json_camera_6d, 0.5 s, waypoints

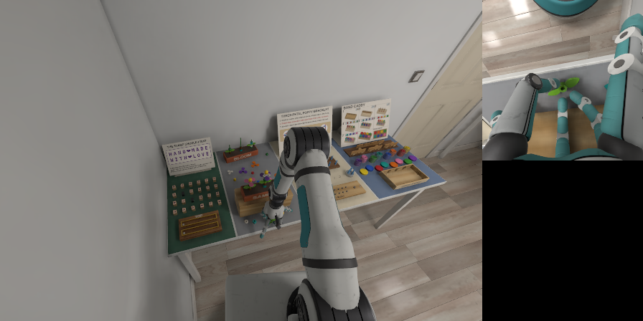R 163 314 1056, 0 69 72, -64 -55 53, 26, tips 0 -21 146, 111 -36 131, 12 17 146, -12 17 146, -113 -37 129. Base. Camera 1009, 0 -69 -72
{"arm": {"position": [0.163, 0.314, 1.056], "rotation": [-0.764, 0.468, -0.444, -0.645, -0.552, 0.529], "gripper": 0.026, "thumb": [0.000, -0.021, 0.146], "index": [0.111, -0.036, 0.131], "middle": [0.012, 0.017, 0.146], "ring": [-0.012, 0.017, 0.146], "little": [-0.113, -0.037, 0.129]}, "base": [0.000, 0.000, 0.000]}

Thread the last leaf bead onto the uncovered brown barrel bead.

{"arm": {"position": [0.164, 0.324, 1.065], "rotation": [-0.767, 0.463, -0.445, -0.642, -0.554, 0.530], "gripper": 0.026, "thumb": [0.000, -0.021, 0.147], "index": [0.113, -0.037, 0.129], "middle": [0.012, 0.017, 0.147], "ring": [-0.012, 0.017, 0.147], "little": [-0.113, -0.036, 0.129]}, "base": [0.000, 0.000, 0.000]}
